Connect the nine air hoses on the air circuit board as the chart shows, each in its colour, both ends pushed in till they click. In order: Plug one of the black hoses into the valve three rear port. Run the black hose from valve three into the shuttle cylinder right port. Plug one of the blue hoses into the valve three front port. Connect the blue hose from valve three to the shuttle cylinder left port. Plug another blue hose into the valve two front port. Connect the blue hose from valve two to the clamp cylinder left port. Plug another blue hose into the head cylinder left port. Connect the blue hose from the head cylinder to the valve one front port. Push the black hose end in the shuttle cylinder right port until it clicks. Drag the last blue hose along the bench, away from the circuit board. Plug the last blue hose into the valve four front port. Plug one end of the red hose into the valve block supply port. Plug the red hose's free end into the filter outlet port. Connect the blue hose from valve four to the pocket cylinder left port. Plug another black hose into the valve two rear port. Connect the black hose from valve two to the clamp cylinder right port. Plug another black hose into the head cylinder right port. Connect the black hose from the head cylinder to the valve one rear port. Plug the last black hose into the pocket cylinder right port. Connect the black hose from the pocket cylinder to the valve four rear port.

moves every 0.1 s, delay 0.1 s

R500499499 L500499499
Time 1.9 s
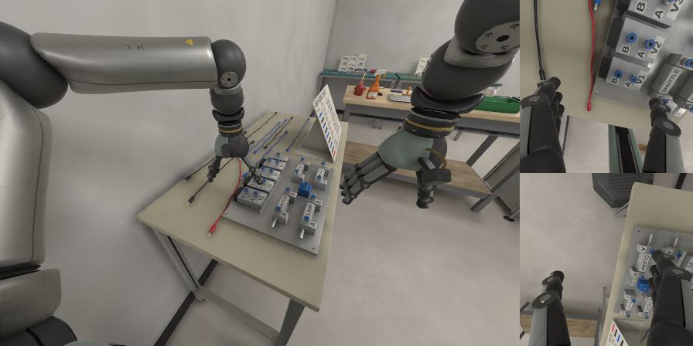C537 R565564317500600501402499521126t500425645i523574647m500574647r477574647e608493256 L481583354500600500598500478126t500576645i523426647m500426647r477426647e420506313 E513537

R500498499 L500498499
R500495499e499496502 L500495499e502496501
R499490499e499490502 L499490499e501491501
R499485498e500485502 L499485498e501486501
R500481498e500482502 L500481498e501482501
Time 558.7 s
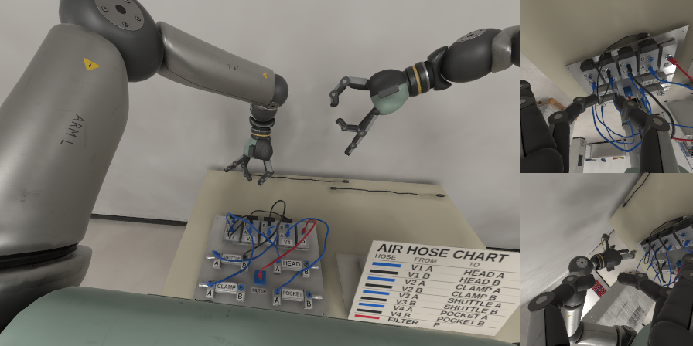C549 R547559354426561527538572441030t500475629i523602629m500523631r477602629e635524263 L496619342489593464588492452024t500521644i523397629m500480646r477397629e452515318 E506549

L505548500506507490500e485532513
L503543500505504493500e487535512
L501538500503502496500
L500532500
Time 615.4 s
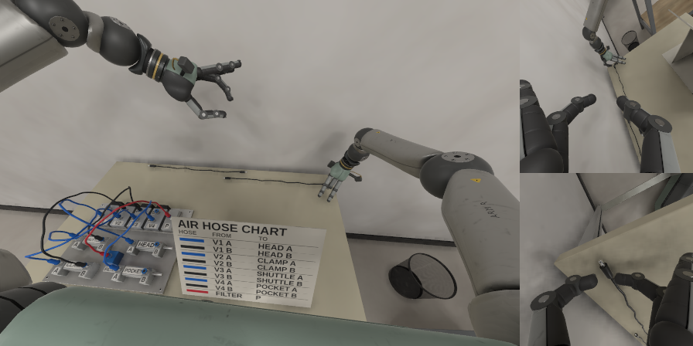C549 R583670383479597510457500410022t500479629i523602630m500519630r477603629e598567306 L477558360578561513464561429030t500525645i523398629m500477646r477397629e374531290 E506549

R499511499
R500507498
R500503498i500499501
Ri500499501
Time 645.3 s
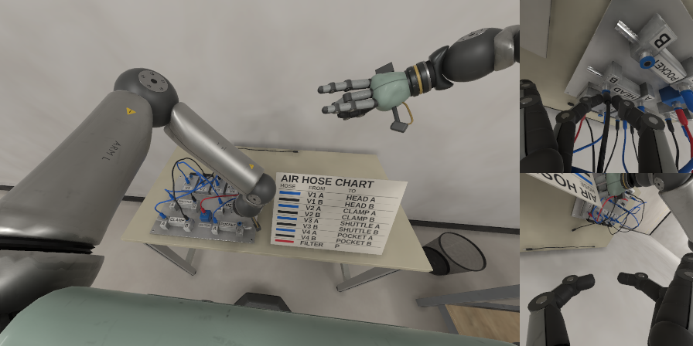C549 R548559354426562527434444450030t500475629i523603629m500523631r477603629e636529265 L484652338485587547409506459010t500516645i523400631m500488648r477398629e448537326 E506549

Lt500484493i500504503m500524488r500506505
Lt500483493i500506505m500525487r500507505
Li500505504m500525487r500506505
Lt500484493i500503502r500506505
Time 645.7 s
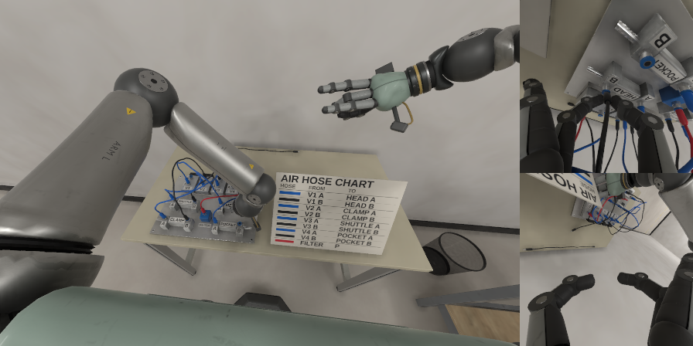C549 R548559354426562527434444450030t500475629i523603629m500523631r477603629e636529265 L484652338485587547409506459006t500514645i523406637m500490647r477402633e448537326 E506549

Li500503502m500526487r500507504
Lr500507505
Li500503502r500506504
Li500503502r500507504
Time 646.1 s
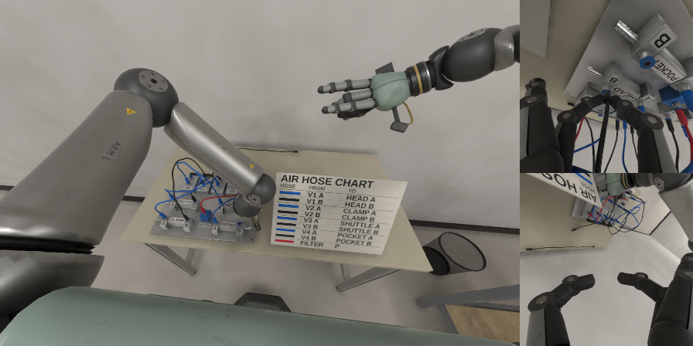C549 R548559354426562527434444450030t500475629i523603629m500523631r477603629e636529265 L484652338485587547409506459006t500514645i523410639m500490647r477409638e448537326 E506549

Lr500505503
hold
Lr500503502
hold
hold
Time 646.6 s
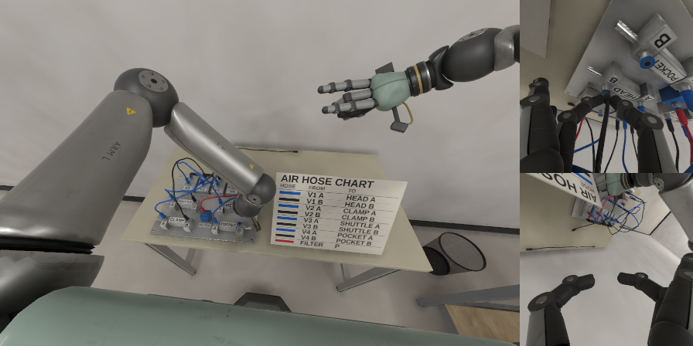C549 R548559354426562527434444450030t500475629i523603629m500523631r477603629e636529265 L484652338485587547409506459006t500514645i523413641m500490647r477416643e448537326 E506549

L499499500r500500499
L498498501
L498498503
L498498504r500503501
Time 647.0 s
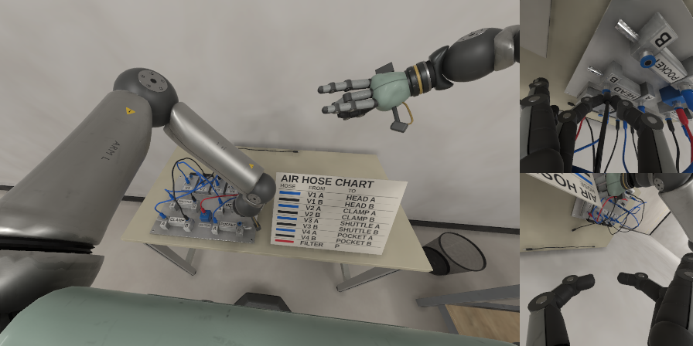C549 R548559354426562527434444450030t500475629i523603629m500523631r477603629e636529265 L484652338485587547409506459006t500514645i523413641m500490647r477418644e448537326 E506549

L498498504
L497498504
L497498504
L498499503
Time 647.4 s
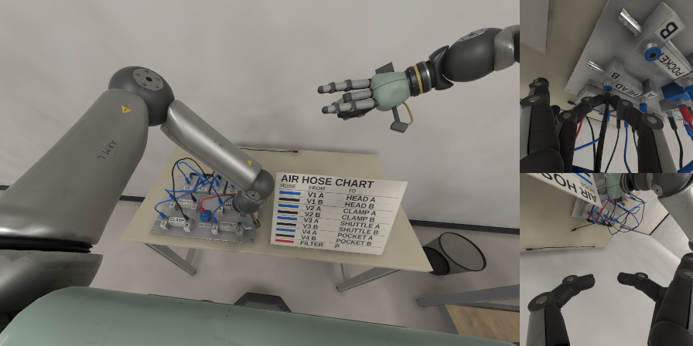C549 R548559354426562527434444450030t500475629i523603629m500523631r477603629e636529265 L484651340485587547409506459006t500514645i523413641m500490647r477421644e446536326 E506549

hold
hold
L499499498
L500498496
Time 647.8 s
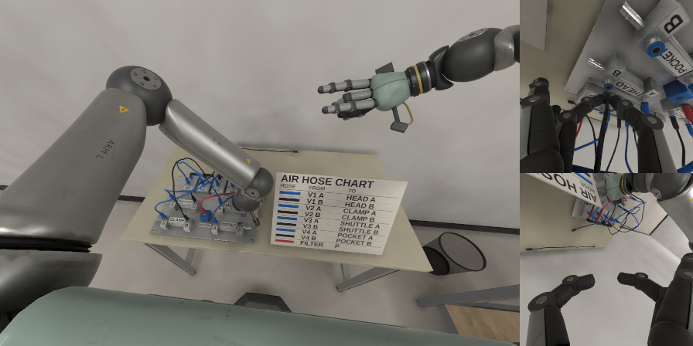C549 R548559354426562527434444450030t500475629i523603629m500523631r477603629e636529265 L483651341485587547409506459006t500514645i523413641m500490647r477421644e446536326 E506549

L501498493
L502498491
L503499489
L503500489
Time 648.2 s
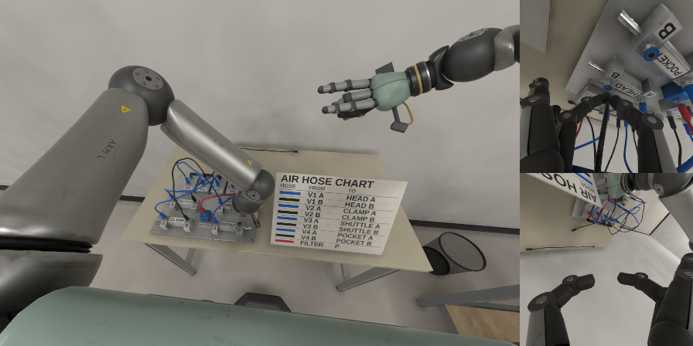C549 R548559354426562527434444450030t500475629i523603629m500523631r477603629e636529265 L484651339485587547409506459006t500514645i523413641m500490647r477421644e447536326 E506549

L503501490
L502503492
L501504495
L500503497
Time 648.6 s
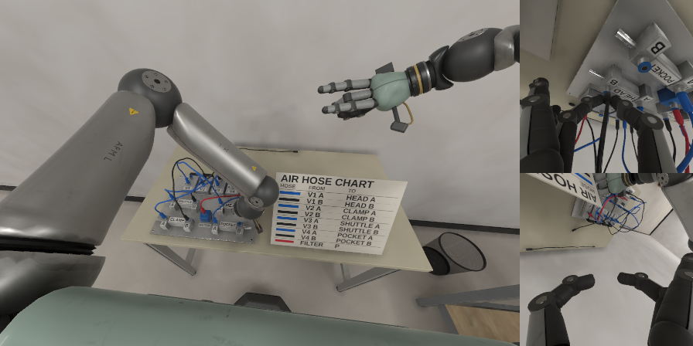C549 R548559354426562527434444450030t500475629i523603629m500523631r477603629e636529265 L486651335485587547409506459006t500514645i523413641m500490647r477421644e450538326 E506549

L499501499
hold
hold
hold
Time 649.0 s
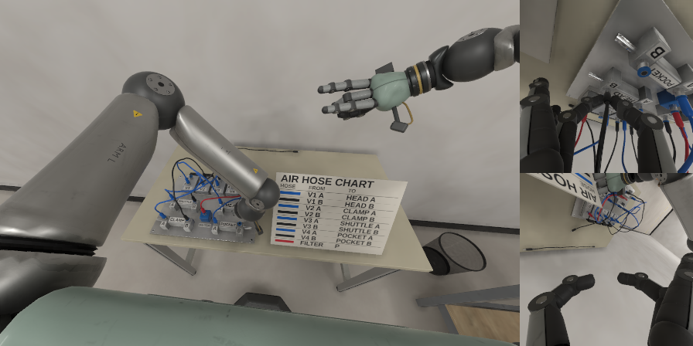C549 R548559354426562527434444450030t500475629i523603629m500523631r477603629e636529265 L486652335485587547409506459006t500514645i523413641m500490647r477421644e451539326 E506549

hold
hold
hold
L498499500
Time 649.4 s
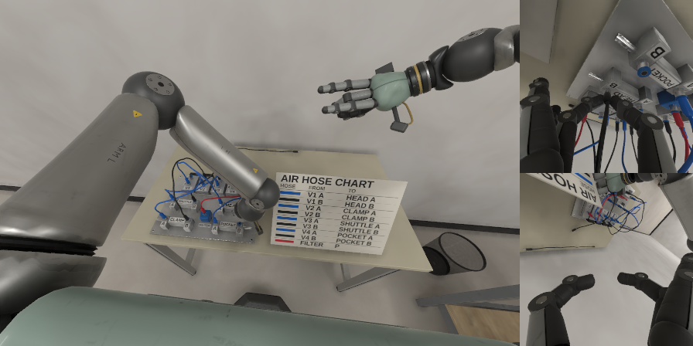C549 R548559354426562527434444450030t500475629i523603629m500523631r477603629e636529265 L486652335485587547409506459006t500514645i523413641m500490647r477421644e451539326 E506549

L498499502
L497499503
L497499504e497497500
L497498504e497496500
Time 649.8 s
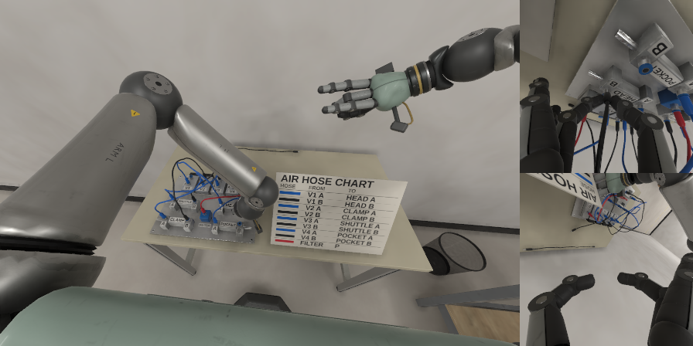C549 R548559354426562527434444450030t500475629i523603629m500523631r477603629e636529265 L485652336485587547409506459006t500514645i523413641m500490647r477421644e450538326 E506549

L497497505t500486495i500501500m500522489r500502501
L496498504t500491497m500512494
L496498504t500490496i500501501m500514492
L497498503t500501501i500483488m500498502r500475484
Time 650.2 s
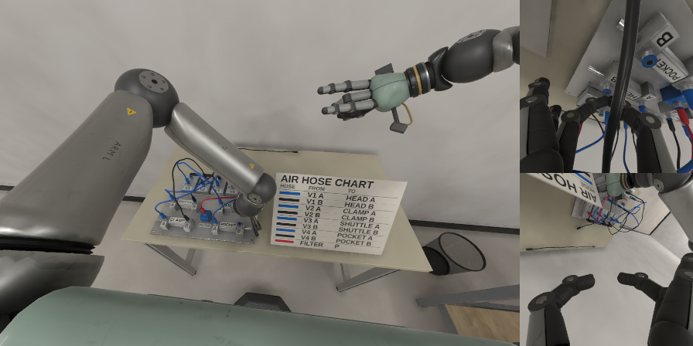C549 R548559354426562527434444450030t500475629i523603629m500523631r477603629e636529265 L484652339485587547409506459000t500510644i523414641m500497644r477422645e448537326 E506549

L498498502t500498501m500501502r500475484
hold
Lt500496500m500504500
L499500499t500495500
